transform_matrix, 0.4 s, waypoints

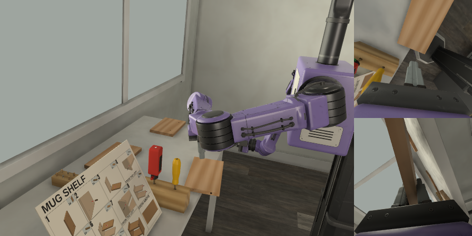R 385 -397 835, 100 0 -1, -1 36 -93, 22. L 417 49 942, -13 -5 -99, -93 -35 14, 0. Base. Camera 208 1063 1458, 29 -90 -34, -94 -33 7
right matrix: -0.006 -0.005 1.000 0.385 -0.932 0.362 -0.003 -0.397 -0.362 -0.932 -0.007 0.835; gripper: 0.022
left matrix: 0.354 -0.926 -0.133 0.417 -0.935 -0.350 -0.051 0.049 0.001 0.143 -0.990 0.942; gripper: 0.000
base: 0.000 0.000 0.000

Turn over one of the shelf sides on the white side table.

right matrix: -0.004 -0.004 1.000 0.383 -1.000 0.027 -0.004 -0.396 -0.027 -1.000 -0.004 0.787; gripper: 0.000
left matrix: 0.354 -0.925 -0.135 0.417 -0.935 -0.351 -0.049 0.049 -0.002 0.144 -0.990 0.942
